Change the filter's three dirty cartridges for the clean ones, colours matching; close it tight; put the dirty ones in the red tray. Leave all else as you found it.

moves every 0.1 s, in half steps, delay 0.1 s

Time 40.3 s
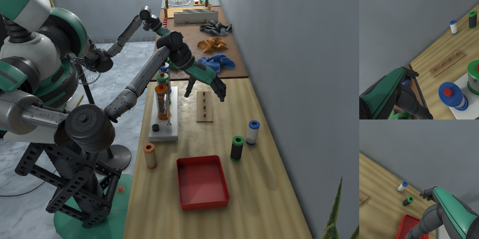C542 R516626425499600500600501494096t515488623i521606624m504606625r487607622l472604602e444600358 L484644542501600500400501506096t515512623i521394624m504394625r487393622l472396602e395648537

hold
E509497
E533490
E567480
E600470
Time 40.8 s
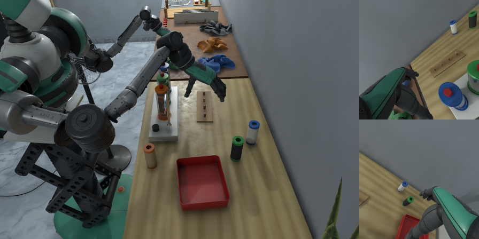C542 R516626425499600500600501494096t515488623i521606624m504606625r487607622l472604602e444600358 L484644542501600500400501506096t515512623i521394624m504394625r487393622l472396602e395648537

E624462
E633459
E626461
E604469
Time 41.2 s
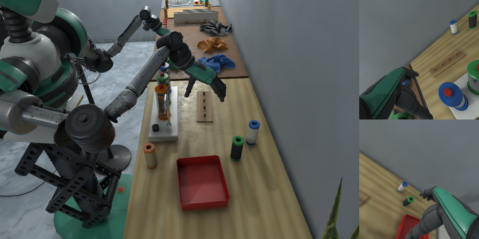C542 R516626425499600500600501494096t515488623i521606624m504606625r487607622l472604602e444600358 L484644542501600500400501506096t515512623i521394624m504394625r487393622l472396602e395648537

E569479
hold
hold
hold
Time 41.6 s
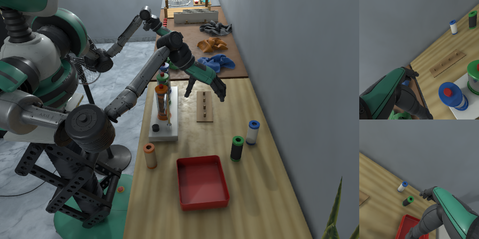C542 R516626425499600500600501494096t515488623i521606624m504606625r487607622l472604602e444600358 L484644542501600500400501506096t515512623i521394624m504394625r487393622l472396602e395648537

hold
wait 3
E493501
E477502
E453503
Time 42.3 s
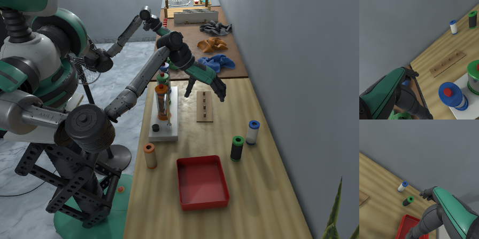C542 R516626425499600500600501494096t515488623i521606624m504606625r487607622l472604602e444600358 L484644542501600500400501506096t515512623i521394624m504394625r487393622l472396602e395648537

E425504
E399505
E375506
E354508
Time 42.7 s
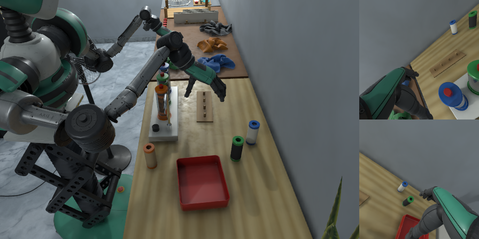C542 R516626425499600500600501494096t515488623i521606624m504606625r487607622l472604602e444600358 L484644542501600500400501506096t515512623i521394624m504394625r487393622l472396602e395648537

E338509
E327510
E321510
E321510
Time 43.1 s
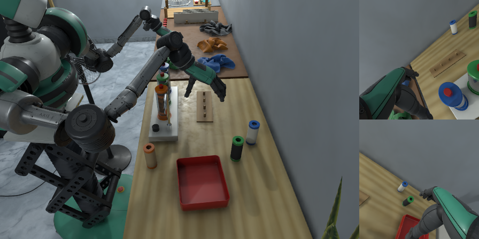C542 R516626425499600500600501494096t515488623i521606624m504606625r487607622l472604602e444600358 L484644542501600500400501506096t515512623i521394624m504394625r487393622l472396602e395648537

E325509
E335509
E350508
E370507
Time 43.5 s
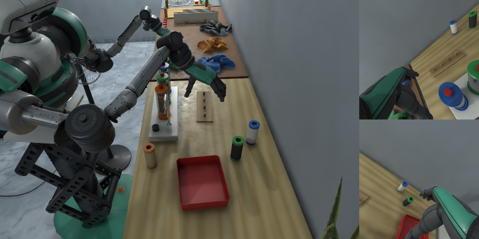C542 R516626425499600500600501494096t515488623i521606624m504606625r487607622l472604602e444600358 L484644542501600500400501506096t515512623i521394624m504394625r487393622l472396602e395648537

E394506
E420504
E449503
hold
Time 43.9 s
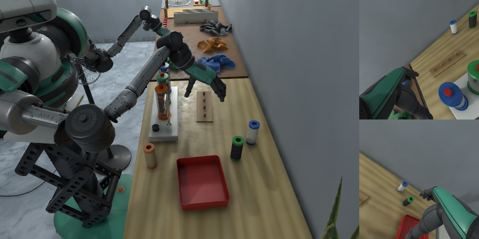C542 R516626425499600500600501494096t515488623i521606624m504606625r487607622l472604602e444600358 L484644542501600500400501506096t515512623i521394624m504394625r487393622l472396602e395648537

hold
hold
hold
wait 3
E508500
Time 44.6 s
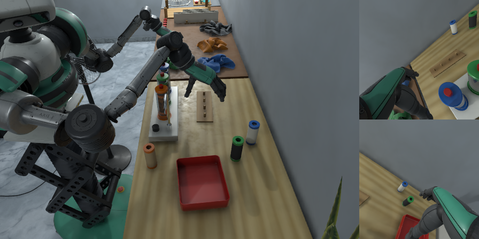C542 R516626425499600500600501494096t515488623i521606624m504606625r487607622l472604602e444600358 L484644542501600500400501506096t515512623i521394624m504394625r487393622l472396602e395648537

E529502
E559505
E593509
E622511
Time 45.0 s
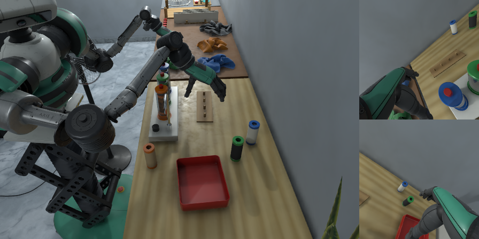C542 R516626425499600500600501494096t515488623i521606624m504606625r487607622l472604602e444600358 L484644542501600500400501506096t515512623i521394624m504394625r487393622l472396602e395648537

E643513
E655514
E655515
E645514
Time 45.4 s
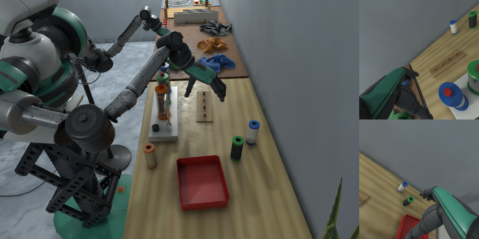C542 R516626425499600500600501494096t515488623i521606624m504606625r487607622l472604602e444600358 L484644542501600500400501506096t515512623i521394624m504394625r487393622l472396602e395648537

E625512
E596509
E560505
hold
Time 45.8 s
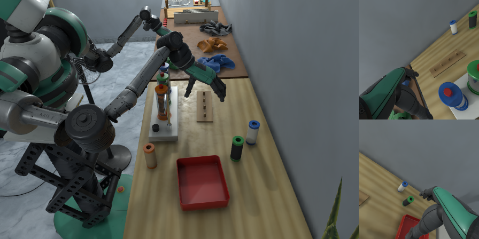C542 R516626425499600500600501494096t515488623i521606624m504606625r487607622l472604602e444600358 L484644542501600500400501506096t515512623i521394624m504394625r487393622l472396602e395648537

hold
hold
hold
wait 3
B499495501
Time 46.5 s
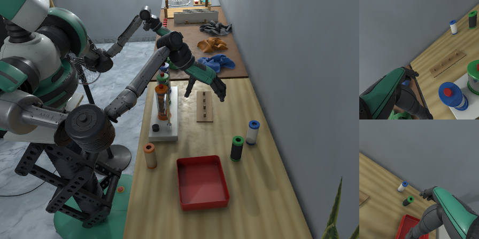C542 R516626425499600500600501494096t515488623i521606624m504606625r487607622l472604602e444600358 L484644542501600500400501506096t515512623i521394624m504394625r487393622l472396602e395648537

B498484504
B497471507
B496460510
B495452511
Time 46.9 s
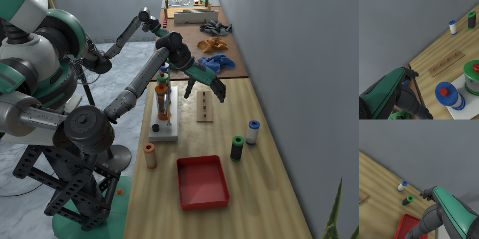C542 R516626422499600499600501495096t515488623i521606624m504606625r487607622l472604602e444600353 L482645539500600499400501505096t515512623i521394624m504394625r487393622l472396602e393648531

B495449512
B495450512
R500500504 B495454511
B496462509
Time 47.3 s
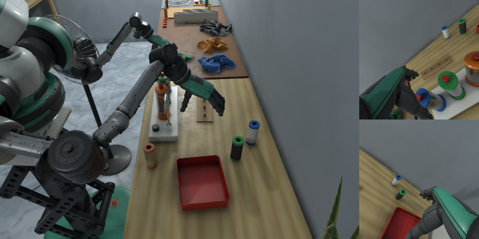C542 R512626402499600500600501498096t515488623i521606624m504606625r487607622l472604602e443600331 L474643517501600500400501501096t515512623i521394624m504394625r487393622l472396602e385648506

B497473507
B499486504
hold
hold
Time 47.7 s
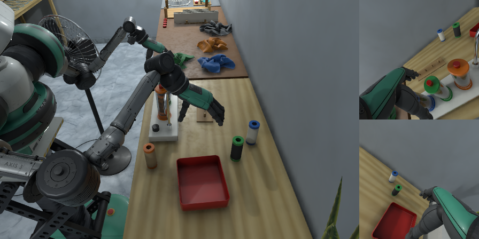C542 R511626394499600500600501500096t515488623i521606624m504606625r487607622l472604602e443600324 L470643509501600500400501500096t515512623i521394624m504394625r487393622l472396602e382648499

hold
L498498499
hold
hold
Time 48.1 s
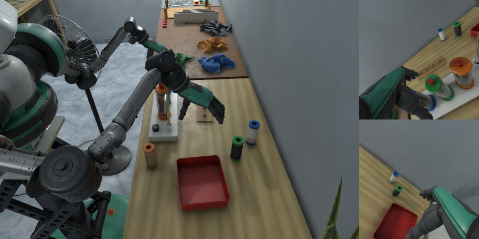C542 R511626396499600500600501500096t515488623i521606624m504606625r487607622l472604602e443600325 L471644511501600500400501500096t515512623i521394624m504394625r487393622l472396602e383648499

hold
hold
hold
hold
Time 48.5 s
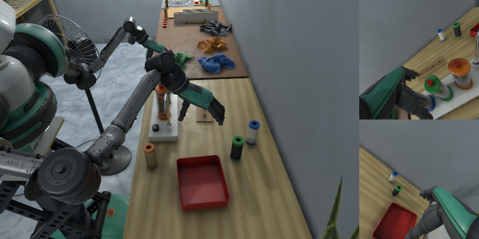C542 R511626395499600500600501500096t515488623i521606624m504606625r487607622l472604602e443600324 L471644510501600500400501500096t515512623i521394624m504394625r487393622l472396602e383648499

R484500474 L503498517500498500500t500497501i500503501m500503500r500503500l500502501
R465500448 L508500537500494500500t500492501i500508501m500509500r500509500l500506503
R451500427 L512500553500492500500t500488501i500511501m500512500r500512500l500508504
R443500417 L514500558502492501500t500494500i500505500m500510500r500510500
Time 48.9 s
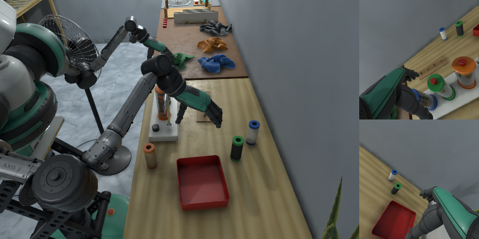C542 R507626388500600500600500500096t515488623i521606624m504606625r487607622l472604602e440601314 L472644515500600500400500497091t515507624i521401626m504400625r488399622l472400604e384646501

R440498409 L513498555502492501500t500496500i500504500m500505500r500505500l500505502
R438500408 L511498546500492500500t500495501i500503500r500502500
R438500408 L506500525500496500500t500481501i500510501m500504500r500501500
R438500408 L500500509t500498500i500501500m500501500
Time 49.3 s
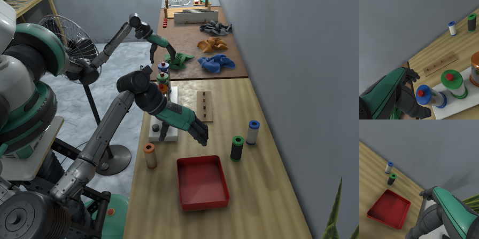C542 R496626372500600500600500500096t515488623i521606624m504606625r487607622l472604602e432602299 L474644525500600499400500492079t515500625i521406626m504407625r488406622l472406607e386644503

R439498406 Lt500488500i500506501m500505500
R438500408 Lt500509499i500497499m500499500l501502501
R438500408
R441500411 Lt500509499
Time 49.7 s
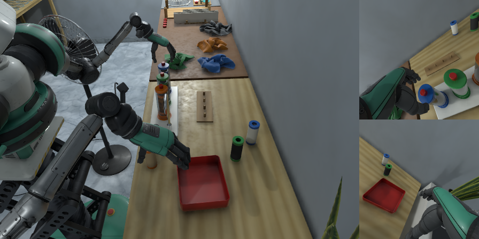C542 R481626350500600500600500500096t515488623i521606624m504606625r487607622l472604602e409600279 L474644526500600500400500492067t515492625i521411626m504410625r488407622l472407607e386643504

R449498422 Ll500499500
R459498438
R476500466
R492500489 L502500501
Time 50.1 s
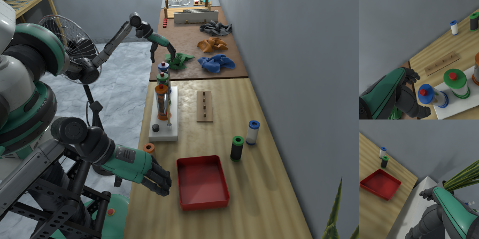C542 R472626336500600500600500500096t515488623i521606624m504606625r487607622l472604602e394596272 L474644526500600500400500492076t515499624i521408625m504408625r488407622l472406608e386643504

hold
hold
hold
hold
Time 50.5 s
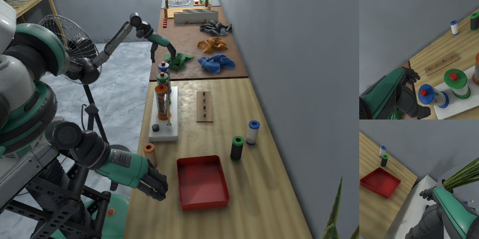C542 R471626335499600500600501500096t515488623i521606624m504606625r487607622l472604602e391595271 L475644527500600500400500491076t515499624i521408625m504408625r488407622l472406608e386643504

L498498499
R501498498
hold
hold
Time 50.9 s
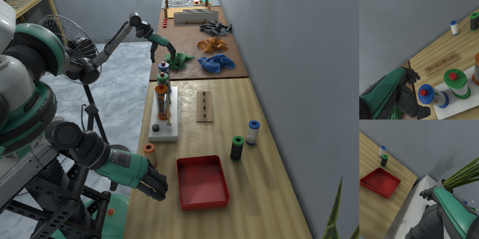C542 R471626335499600500600501500096t515488623i521606624m504606625r487607622l472604602e391595271 L474644526500600500400500492076t515499624i521408625m504408625r488407622l472406608e386643504

R498500499
hold
L500498500500522500500
L500500500500562500500
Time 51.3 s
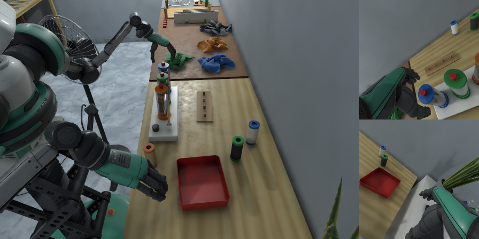C542 R471626334499600500600501500096t515488623i521606624m504606625r487607622l472604602e391595271 L474644526500600500400500493076t515499624i521408625m504408625r488407622l472406608e386643504

L500500500500590500500
L500498500498600499500
L500498500498602499500e535434537
L500498500498602499500e532414544
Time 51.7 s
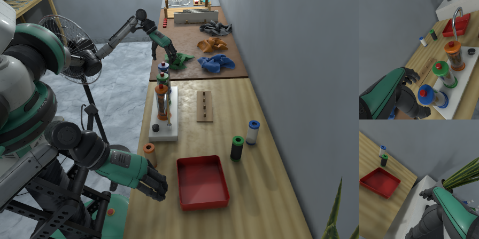C542 R471626335499600500600501500096t515488623i521606624m504606625r487607622l472604602e391595271 L475644526500600500422500562076t515499624i521408625m504408625r488407622l472406608e392633511

L499498502500600500500e542408538
L498498504500600500500
L499498502498578499500
L501496498498540499500
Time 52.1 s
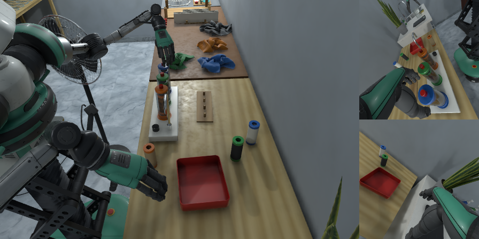C542 R471626334499600500600501500096t515488623i521606624m504606625r487607622l472604602e391595271 L474644526500600500473500596076t515499624i521408625m504408625r488407622l472406608e400619515

hold
hold
L499500502
hold
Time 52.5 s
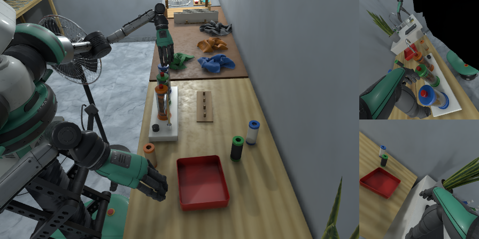C542 R471626334499600500600501500096t515488623i521606624m504606625r487607622l472604602e391595271 L474643526500600500483500599076t515499624i521408625m504408625r488407622l472406608e404617514

hold
L503524499e494500504
L502544501e488500505
L501552503e488502505
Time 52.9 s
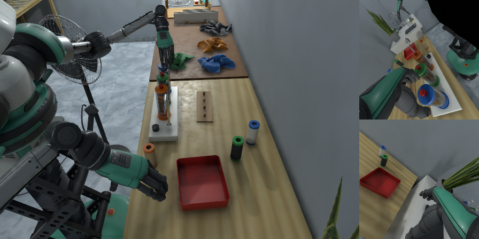C542 R471626334499600500600501500096t515488623i521606624m504606625r487607622l472604602e391595271 L475647526500600500483500598076t515499624i521408625m504408625r488407622l472406608e404617514

L503544504500506500500e499496502
L502530501500534500500e533484492
L503508499500564500500t500497500i500504500m500503500r500503500l500502501e559462480
L504498497500566500500t500494500i500506500m500505500r500505500l500504502e557448483
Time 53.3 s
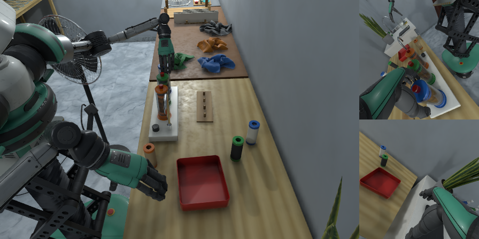C542 R471626335499600500600501500096t515488623i521606624m504606625r487607622l472604602e391595271 L475655527500600500507500600075t515498624i521409625m504408625r488408622l472407608e409613513

L501496498500552500500m500505500r500505500l500504501e540446491
L497498501500544500500t500493500i500504500m500502500r500504500l500503501e529450490
L496498503500540500500t501482499i500510500m500505499r500502500
L496500503500524500500t499500500i500500501m500501500
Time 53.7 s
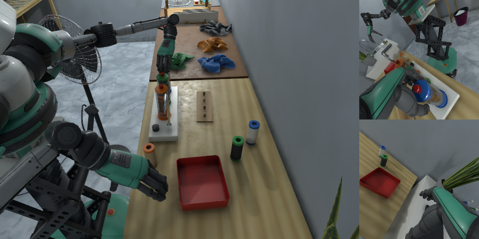C542 R471626334499600500600501500096t515488623i521606624m504606625r487607622l472604602e391595271 L475654527500600500537500593063t515491624i521415625m504413625r488413622l472411609e415605511

Lt500504500i500497500
Lt499507500
Lt500498500i500502500m500503500r500503500l500502500
Lt500495500i500509500m500508500r500508500l500508500
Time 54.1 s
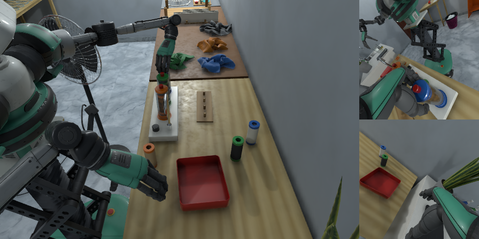C542 R471626334499600500600501500096t515488623i521606624m504606625r487607622l472604602e391595271 L475654527500600500544500590063t515492624i521414625m504414625r488413622l472411609e417603510

Li500506500m500505500r500510500l500510500
Lt500495500i500505500m500505500r500505500l500503500
Lt500499500i500501500m500501500r500505500l500504500
Lt502476496i500513498m500507499
Lt504453484i499526494m500513496r500502500
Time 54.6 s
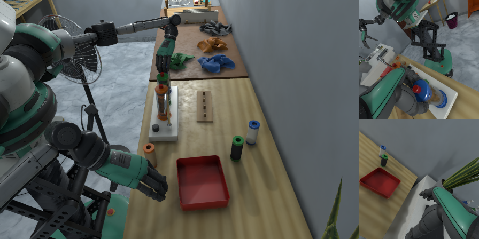C542 R471626334499600500600501500096t515488623i521606624m504606625r487607622l472604602e391595271 L475654527500600500543500590053t515488624i521419626m504420625r488422622l472419610e417603510

Lt507439470i499536489m500519494
L500498500t507443473i499534490m500518495
Lt507446476m501519495r500503500l500503500
Lt506452481i499530493m501518496
